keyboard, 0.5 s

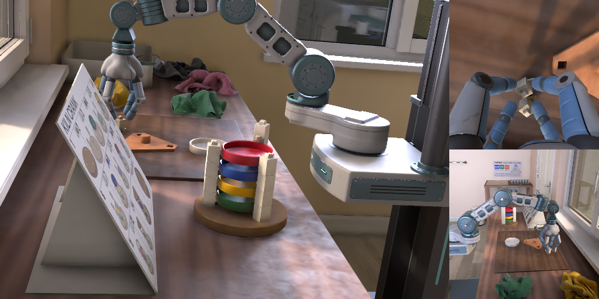R -240 449 1637, 0 100 0, -46 0 -89, 42, tips 0 -30 158, 31 0 157, 0 31 157, -30 0 158. Camera 509, 3 31 95, 100 -9 0

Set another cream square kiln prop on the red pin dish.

> f18 x19 thumb 0 10 0 index -9 0 0 middle 0 -8 0 ring 9 0 0
